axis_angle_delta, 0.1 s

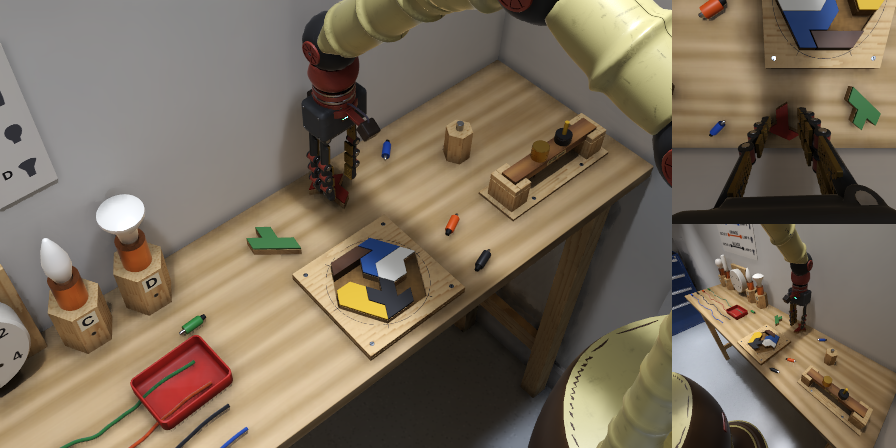R 630 259 60, 0 0 -100, -38 92 0, 44. Camera -242 534 1060, 60 -19 -78, -32 -95 -2

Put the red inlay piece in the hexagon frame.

position: 0.1 -0.1 -0.6; rotation: 0.06 0.77 0.64 0.1
